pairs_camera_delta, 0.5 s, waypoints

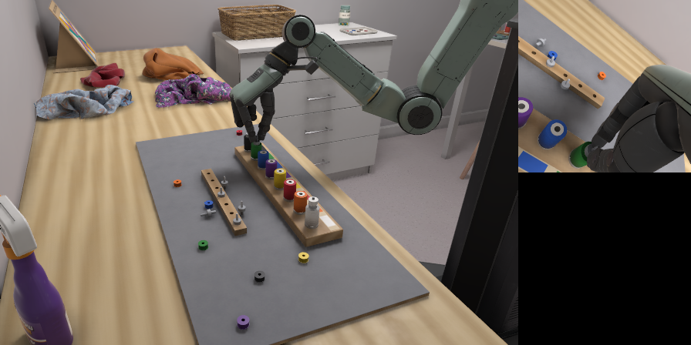R -14 -92 1031, 1 88 48, -93 18 -31, 0, tips 19 37 149, 23 59 150, 8 54 77, -14 51 68. Camera 512, 0 -88 -48

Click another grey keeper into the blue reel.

position x=+0 y=+0 z=+0 grip=+12 thumb thumb_x=+0 thumb_y=-4 thumb_z=+0 index index_x=-3 index_y=+16 index_z=+0 middle middle_x=+0 middle_y=-2 middle_z=+10 ring ring_x=+0 ring_y=-3 ring_z=+11
